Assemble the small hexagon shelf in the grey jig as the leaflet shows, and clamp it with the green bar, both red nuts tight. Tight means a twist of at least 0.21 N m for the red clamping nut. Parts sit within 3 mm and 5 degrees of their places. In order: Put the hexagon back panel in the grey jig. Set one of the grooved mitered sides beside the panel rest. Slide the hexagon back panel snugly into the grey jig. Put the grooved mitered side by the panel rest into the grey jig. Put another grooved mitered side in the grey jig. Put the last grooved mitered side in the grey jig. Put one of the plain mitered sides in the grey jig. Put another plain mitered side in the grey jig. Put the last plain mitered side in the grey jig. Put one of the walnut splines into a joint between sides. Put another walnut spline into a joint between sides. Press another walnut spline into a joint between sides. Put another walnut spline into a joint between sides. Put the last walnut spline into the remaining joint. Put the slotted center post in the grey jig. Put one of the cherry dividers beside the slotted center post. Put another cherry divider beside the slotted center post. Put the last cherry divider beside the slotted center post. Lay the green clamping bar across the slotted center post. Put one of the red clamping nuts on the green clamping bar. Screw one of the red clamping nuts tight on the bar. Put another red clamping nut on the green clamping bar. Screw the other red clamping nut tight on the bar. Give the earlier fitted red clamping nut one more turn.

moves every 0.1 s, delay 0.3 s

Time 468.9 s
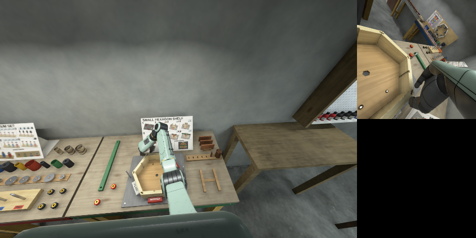C542 R447695376492598516410499456016t519531648i520581650m508552588r487548580e498642301 E586542

R552500504495525498500
R552501504495525498500
R553501504495525499500
R553500504495525499500
R553499504495525500500
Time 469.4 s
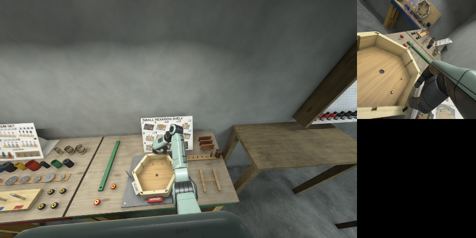C542 R474695378500600509400500499016t519531648i520581650m508552590r487548580e511650293 E586542

R553500503495525500500
R553500504496525500500
R553500504496525501500
R554501503495525501500
R555500504496525502500
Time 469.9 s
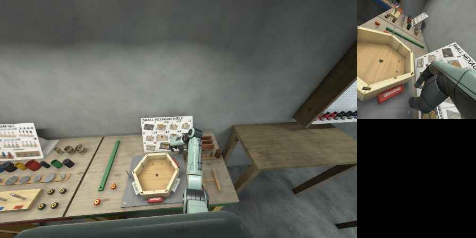C542 R504695380501600498411502546016t519531648i520581650m508552590r487548580e522654287 E586542

R554500504496525502500
R554501503496525502500
R554501503497525503500
R554502503498525503500
R554502503498524503500
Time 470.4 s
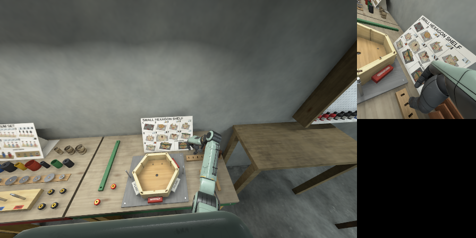C542 R534695381494599490444505583016t519531648i520581650m508552590r487548580e533654285 E586542

R549502503498522503500
R542502502499519503500t500501500i500499500
R528502501499513501500
R514501501500507500500t501507499i501493499m500500498r500501498
R505500501t500502500i500498500m500501500r500501500
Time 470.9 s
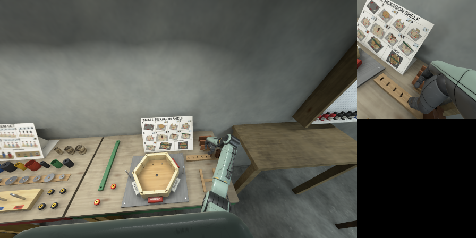C542 R560696383482598490482506598016t519531648i520581650m508552590r487548580e541652284 E586542

R500500500500501499500t500504499i500495499m500500499r500500499
R499500500t500498501i500502501m500500501r500500501
Rt500502500i500497500
Rt500507498i501492498m500500497r500500497
R500500500t500499500i500501500m500500501r500500501
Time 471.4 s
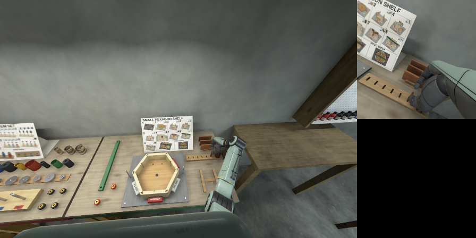C542 R568697383479598492496507600011t520535648i521578650m508552589r487549579e543651284 E586542

hold
hold
R501507500500498501500
R502514501500497501500t500500501i500499500
R501515501500498500500t500504500i500496500
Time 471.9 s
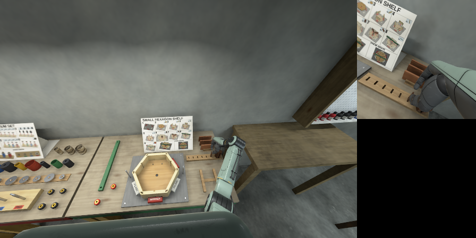C542 R568697383480598492496507600010t520535648i521577650m508552590r487549580e543651284 E586542

R500513500t500504500
Rt500505500i500496500
R500502500t500504500i501495500
Rt500504500
R500500500t500504500i501495500
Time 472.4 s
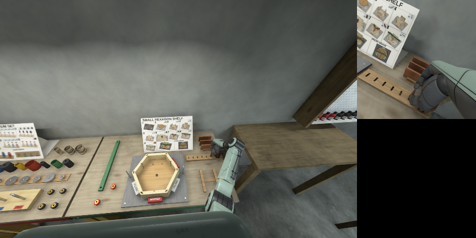C542 R568704383479597491492507599007t520537648i521575650m508552590r487549580e544651284 E586542

Rt500502499i500497499r500500499
Rt501509497i501491497m500500497r500500497
Rt501515495i502485495m500499496r500500496
R500497500t502517494i503484494
R500492500t502517495i503484494m500500496r500500497
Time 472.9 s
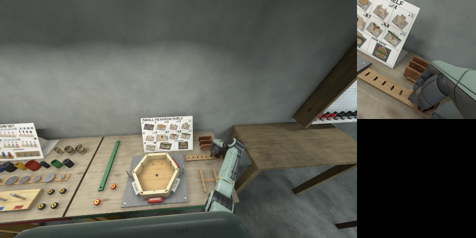C542 R569704383480598492493507599002t520540649i522571651m508552590r487549580e544651284 E586542

R499481499500499500500i503484494m500500496r500500497
R495470496500498500500m500500496r500500497
R484462491500496500500m500500496r500500497
R473458485500494500500m500500496r500501497
R463456479500491501500
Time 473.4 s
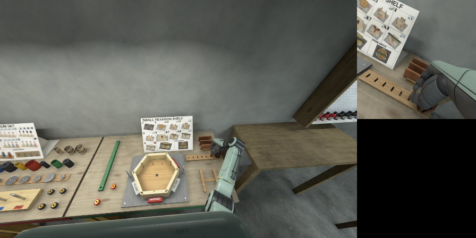C542 R568700383480598492492507599000t519542648i522570650m508552584r487549575e544651284 E586542

R455459474500490501500m500500497r500501497
R452468473500489501500
R452478472499488501500m500501498r500501497
R452489472499488501500
R452497472499488501500
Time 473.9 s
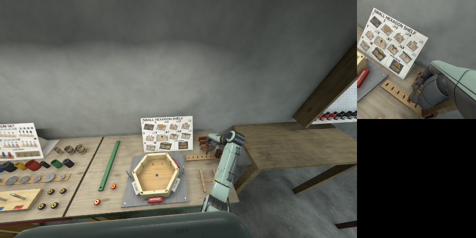C542 R552677374482598491480505598000t519542648i522570650m508552579r487550571e538655280 E586542

R451500472499488501500t503517494m500502499r500501499
R451500473499489501500
R452500473499489502500
R452501472499488502500
R451502472500488501500
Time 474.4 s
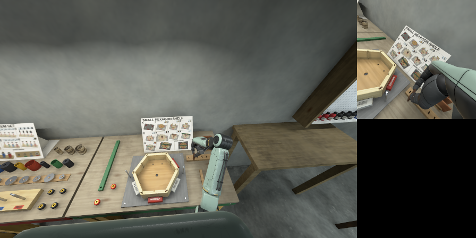C542 R526671359484598488459505591001t519542648i522570650m509553577r487551567e528661272 E586542

R451502472500489501500
R452502472500489501500
R452503472500488501500
R452504472499488502500
R451505472499489502500
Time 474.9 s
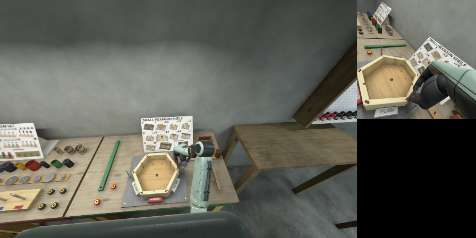C542 R497671342487598485439504579001t520542648i522570650m509554576r487552567e517666260 E586542

R451506473500489501500
R452506472500489501500
R452505472500489502500
R453505473500489502500
R458505476500490501500
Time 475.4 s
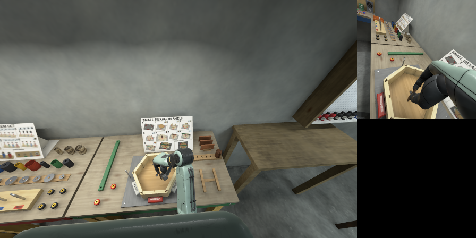C542 R470674327490598483424504564001t520542648i522570650m509554576r487552567e511668251 E586542

R466505480500492501500t504516495
R478504487500495502500
R489503494
R497502498499499501500
hold
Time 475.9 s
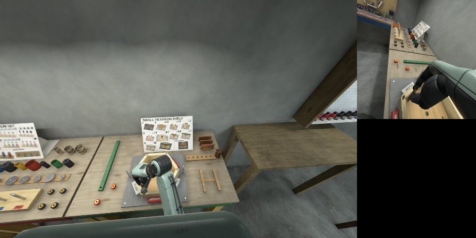C542 R449676314493598482414503551001t520542648i522570650m509554576r487552567e508668248 E586542

R500501500
R499501500
hold
hold
hold
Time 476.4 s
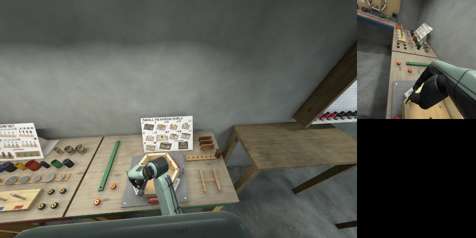C542 R446677313492598481413502549001t521542648i522570650m509554576r487552567e508668247 E586542

R501506501
R501511501499499500500
R501511501
R500509501
R500509501
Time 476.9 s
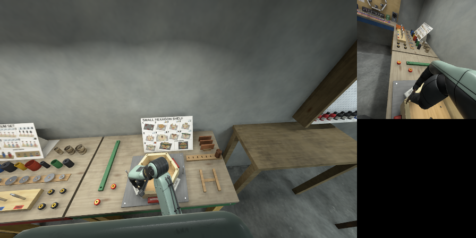C542 R447679313492598480412502548001t521542648i522570650m509554576r487552567e508668247 E586542

R500507500
R500504500
hold
hold
hold
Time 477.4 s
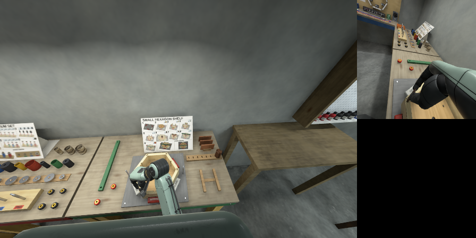C542 R447683313492598480412503548001t521542648i522570650m509554576r487552567e509669245 E586542

R500504499
R500508499
R500512500
R500514501
R500517500
R500518500
